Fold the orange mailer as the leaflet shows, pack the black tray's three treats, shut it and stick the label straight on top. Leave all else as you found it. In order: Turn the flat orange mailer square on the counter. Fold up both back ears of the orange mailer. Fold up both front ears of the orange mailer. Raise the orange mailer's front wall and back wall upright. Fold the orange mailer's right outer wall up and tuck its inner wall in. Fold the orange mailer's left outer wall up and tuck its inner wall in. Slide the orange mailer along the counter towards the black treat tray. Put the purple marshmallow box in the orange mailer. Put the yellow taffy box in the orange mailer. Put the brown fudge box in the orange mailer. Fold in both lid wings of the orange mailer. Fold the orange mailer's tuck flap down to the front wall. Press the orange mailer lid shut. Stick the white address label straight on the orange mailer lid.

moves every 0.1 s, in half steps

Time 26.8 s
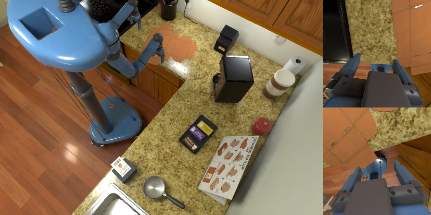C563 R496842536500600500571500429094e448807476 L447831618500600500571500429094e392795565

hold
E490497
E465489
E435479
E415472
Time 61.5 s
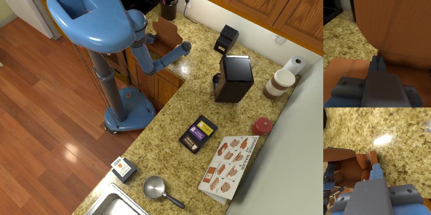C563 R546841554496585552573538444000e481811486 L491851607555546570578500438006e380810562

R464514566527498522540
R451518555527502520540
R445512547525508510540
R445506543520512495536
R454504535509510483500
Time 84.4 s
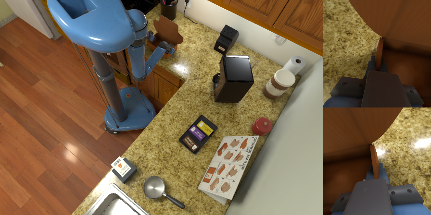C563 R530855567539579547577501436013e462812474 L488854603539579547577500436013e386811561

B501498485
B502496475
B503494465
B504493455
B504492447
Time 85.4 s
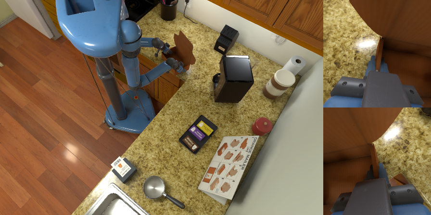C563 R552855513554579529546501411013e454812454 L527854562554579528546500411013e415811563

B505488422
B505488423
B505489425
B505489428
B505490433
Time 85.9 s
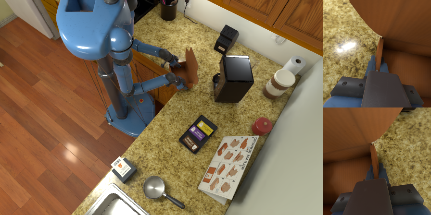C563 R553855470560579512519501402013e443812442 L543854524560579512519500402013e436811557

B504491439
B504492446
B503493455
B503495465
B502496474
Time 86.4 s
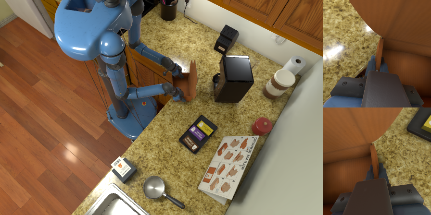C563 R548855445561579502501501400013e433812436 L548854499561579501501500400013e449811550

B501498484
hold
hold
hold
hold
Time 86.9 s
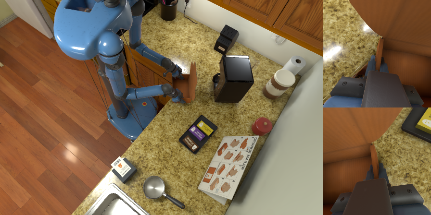C563 R547855443561579500500501400013e432812435 L548854498561579500500500400013e451811549

hold
R506500500500500500500 L506500500500500500500
R529496507499502499500 L533498509500502500500
R557492515499506499500 L563496515501506499500
R574494520499506499500 L583498519500506500500
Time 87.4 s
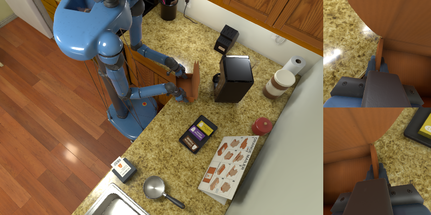C563 R555854445561579498498500400013e438812436 L557854499562579498497500400013e454812546

R580498520500508500500 L588502519500506500500
R581498518501508499500 L590500518500506500500
R573498516501508499500 L584500515501506499500
R543506510 L550508511
R513514504 L513514504501502501500
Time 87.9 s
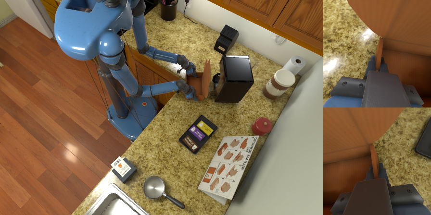C563 R573856449561579495493500400013e457810439 L577856504561579495493500400013e467812538

R497514500 L497516500
R496512499 L496514499
L496512499
R499508499
L497512500
hold
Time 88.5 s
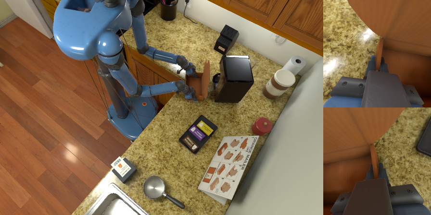C563 R572857449562578496493500400013e457810439 L577856503562578495493500400013e467812538

R501508499500500503521 L497512500500500503521
R501506499
L500510500
R500502500 L499506499
R499490501 L499494499
R496448502500502503500 L496448499500502503500
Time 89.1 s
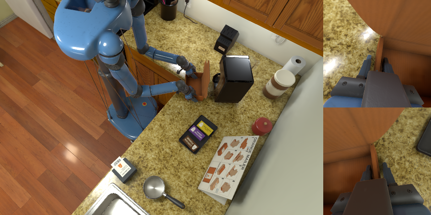C563 R572856449561579496493500400034e457810439 L576856503561579496493500400034e467812538

R486412501500500508507 L486412501500500508507
R472406495501500517500 L473406508501500517500
R461420486502500527519 L464418518502500527519
R449440472503500532500 L453440533503500532500
R445462465501500531500 L451462542503500530500
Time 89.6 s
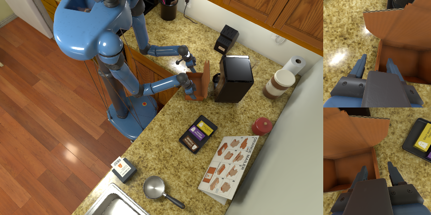C563 R564835446546589497492500400060e461809439 L568835508546589496492500400060e472812537

R461482475501500520500 L466480531501500520500
R481492488502500510500 L484492515502500510500
R493498496 L495498506
R499498499499500501500
R499500499
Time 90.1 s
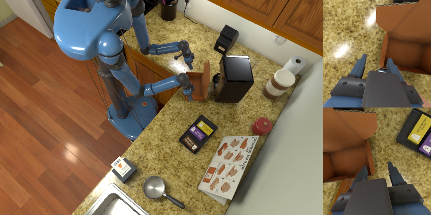C563 R558832442538593497492500400060e463809438 L564832512538593497492500400060e473812537

hold
hold
hold
R499498501
R494498503
R494498503
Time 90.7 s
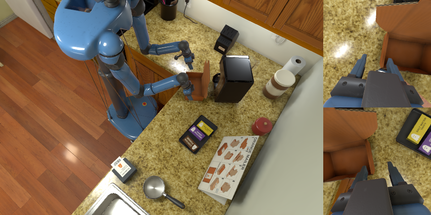C563 R558832442538593497492500400060e462809438 L564833512538593497492500400060e473812537

hold
hold
R503504462505514507500 L506492508499514499500
R506508423506528514500 L515486514497528497500
R506510408508532515500 L519484515497532497500
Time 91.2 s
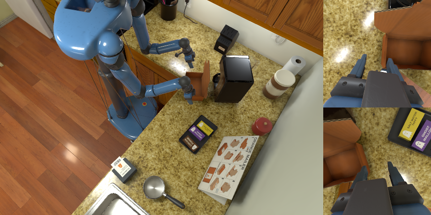C563 R558833434532595496482502402060e465808436 L565831513538592492482499402060e473812537

R508508409508534515504 L519484515499532499500
R506506411506534517500 L518484516497532497500
R504508411506532517500 L518484516497532497500
R504514414508532515500 L516484518497532497500
R505520415508534515500 L516482518497534497500
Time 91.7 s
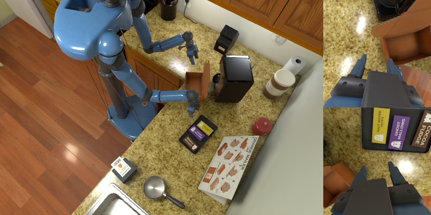C563 R560837407515599496449504414064e476803427 L571826518535591477450498414060e479811539

R505526415506534517500 L516484518497534497500
R507530416506532517500 L518484516497532497500
R506532423506530514500 L516484515499532499500
R503530435506526511500 L516484515498532496500
R501518460503516506500 L515484516498532496500
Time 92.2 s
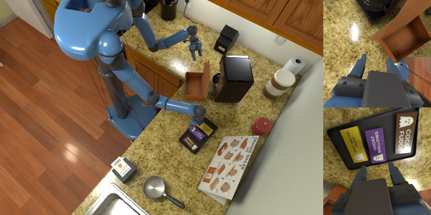C563 R561845387500600501427501432064e486795416 L575822523529589465425498434060e487809541

L513484518497532497500
L513484518497530497500
L512486517499528499500
L508490512499518499500
L504496504500508500500
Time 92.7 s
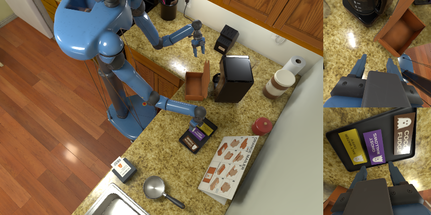C563 R561845387501600500427500432064e487795416 L578819527521588457412498453060e496805544

L500500500500502500500
L499498499
hold
hold
hold
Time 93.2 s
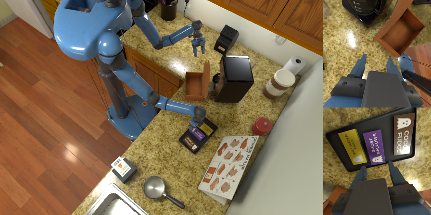C563 R561845386501600500427500432064e487795416 L578819527521588457412498453060e496805544

hold
hold
R503500500
hold
R500498500
hold
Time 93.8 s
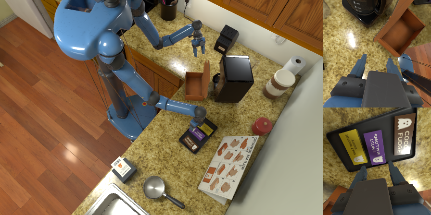C563 R562845387501600500427500432064e487794416 L578819527521588457412498453060e496805544

hold
R512524481500500503500
R525546464500498503500
R527552462
R523550469
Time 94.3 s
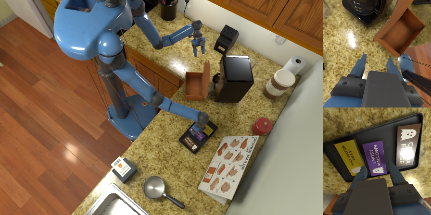C563 R566853381499600500427499431064e493789412 L578819527521588457412498453060e496805544

R513544482
R504534496
R499518501
R499504501
hold
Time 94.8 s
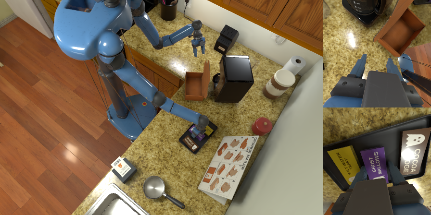C563 R567861379499600500427500431064e496786410 L578819527521588457412498453060e496805544

R500500500500500500497
hold
hold
hold
R499498499500500500497
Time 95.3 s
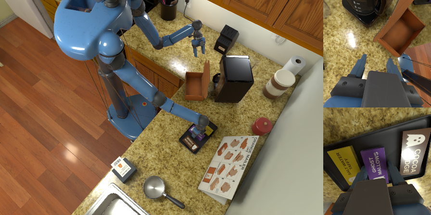C563 R567861379499600500427500431058e496786410 L578819527521588457412498453060e496805544

hold
R500500500500500500497
hold
R500500500500500500497
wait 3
R499454504
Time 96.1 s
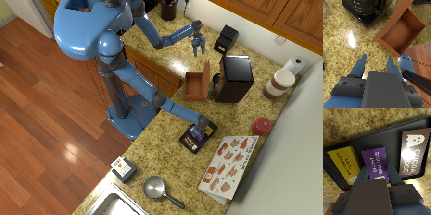C563 R567861378499600500427499431055e496785410 L578819527521588457412498453060e496805544

R498410511500502500500
R493396529500510497500
R485404549501520496500
R480424572504524496500
R477448590504524496500
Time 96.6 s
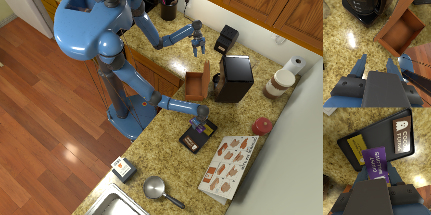C563 R565837389503600501419503441055e490793416 L578819527521588457412498453060e496805544

R480474601503524497500
R486492607503524497500
R493498611501524496500
R499500610503524494500
R501500610504522496500
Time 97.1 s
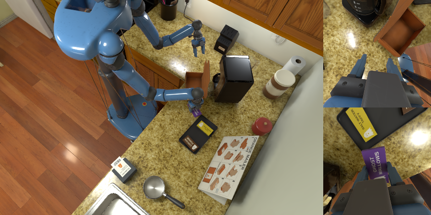C563 R562834418508600501408507461055e482800428 L578819527521588457412498453060e496805544

R503500609504522496500
R506500609503524494500
R506502609501524496500
R506502606501524496500
R507504607503524494500
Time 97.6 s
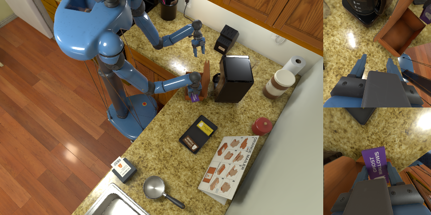C563 R563834448512599500402512483055e480801440 L578819527521588457412498453060e496805544

R506508609504522496500
R504512605504522496500
R506522593503522497500
R509536576503518503500
R512558543502510513500
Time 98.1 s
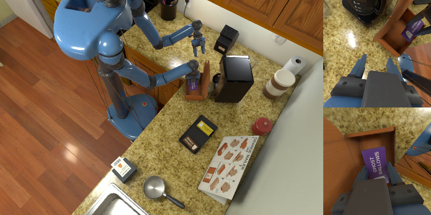C563 R565840474514599500401514503055e482799450 L578819527521588457412498453060e496805544

R513576512501502520500
R513578498502500518500
R508568497502500513500
R504550498502500507500
R500532500500498503513
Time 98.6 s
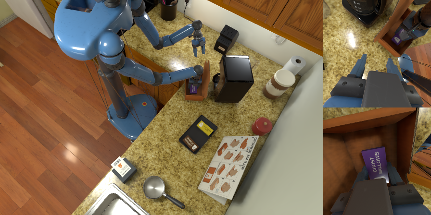C563 R568859476500600500400500504055e491792452 L578819526521588457412498453060e496805544

R499516499
hold
hold
hold
hold
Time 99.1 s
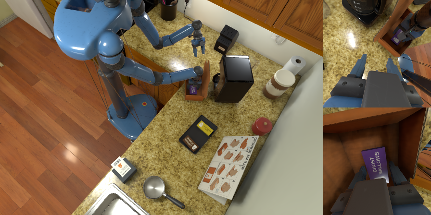C563 R568861476500600500400500504068e492792452 L578819527521588457412498453060e496805544

hold
R499498501
hold
hold
hold
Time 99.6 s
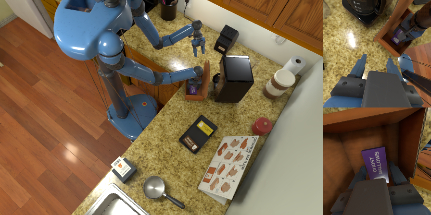C563 R567861476500600500400500504068e492792452 L578819527521588457412498453060e496805544

R499464501501500496500
R497426503501500490500
R489406506499500483500
R483406503499500477500
R485428467499500483500
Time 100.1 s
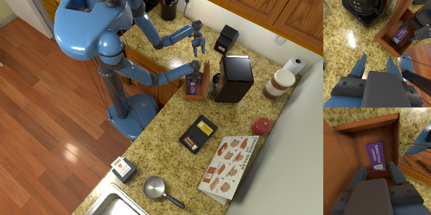C563 R566843477512599501401512504068e484798451 L578819527521588457412498453060e496805544

R490454425498496493500
R495474400499486501500 L501500499
R494486391497476506497
R494490391497470506500
R494494391497470506500
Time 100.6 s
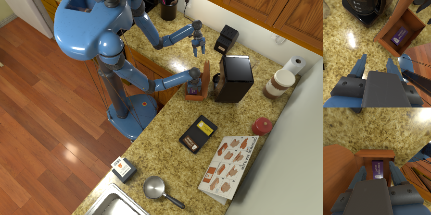C563 R564835451512599502402512487068e481801441 L578819526521588457412498453060e496805544

R493496393497470506500
R492498391496470504497
R492500391496470504500
R494500391497470506500
R502500392497470506500
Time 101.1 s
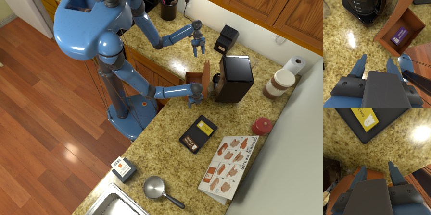C563 R562835421507600502409507460064e482800430 L578819527521588457412498453060e496805544

R510500395497470506500
R530504405496472504500
R552510417496472504500
R559532440497472506500
R559550460496474504500
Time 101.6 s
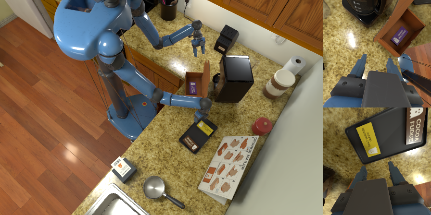C563 R571838397501600502423502436064e495789418 L578818527521588457412498453060e496805544

R542544479497482503500
R521524492497490500500
R507510498499496499500
hold
hold
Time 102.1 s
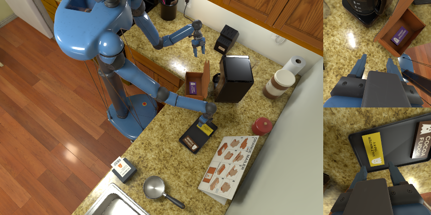C563 R577845394499600500429500429064e501783416 L578819527521588457412498453060e496805544

hold
R517528488493498493500
R529554478488498486500
R525556479490500488500
R516546485491500492500
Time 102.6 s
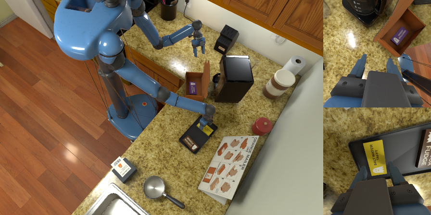C563 R581854391506600494430500429064e502781416 L578819527521588457412498453060e496805544

R510538493
R501532499
R500516500
hold
hold
